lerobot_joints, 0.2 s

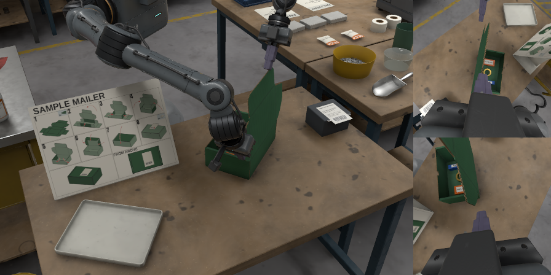R joints 102 33 -128 53 -52 57 29, 634 -286 189, -5 54 -84, 100 9 0, 0. L joints 99 25 -86 82 -67 21 70, 571 -4 324, 6 -55 -83, -100 -9 -1, 0. Torso joints 421. Base. Camera 1081 -1153 1002, -43 66 -61, 85 53 -2
{"right_j1.pos": 101.8, "right_j2.pos": 32.8, "right_j3.pos": -128.2, "right_j4.pos": 53.3, "right_j5.pos": -52.2, "right_j6.pos": 57.2, "right_j7.pos": 29.0, "right_grip.pos": 0, "left_j1.pos": 98.8, "left_j2.pos": 25.1, "left_j3.pos": -85.7, "left_j4.pos": 82.5, "left_j5.pos": -67.1, "left_j6.pos": 20.5, "left_j7.pos": 70.2, "left_grip.pos": 0, "t1.pos": 420.8, "forward.pos": 0.0, "left.pos": 0.0, "turn_left.pos": 0.0}

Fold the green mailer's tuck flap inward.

{"right_j1.pos": 101.9, "right_j2.pos": 33.1, "right_j3.pos": -128.1, "right_j4.pos": 53.9, "right_j5.pos": -52.4, "right_j6.pos": 56.9, "right_j7.pos": 29.0, "right_grip.pos": 0, "left_j1.pos": 95.7, "left_j2.pos": 27.2, "left_j3.pos": -85.0, "left_j4.pos": 88.9, "left_j5.pos": -65.8, "left_j6.pos": 16.9, "left_j7.pos": 73.1, "left_grip.pos": 0, "t1.pos": 419.9, "forward.pos": 0.0, "left.pos": -0.1, "turn_left.pos": 0.0}
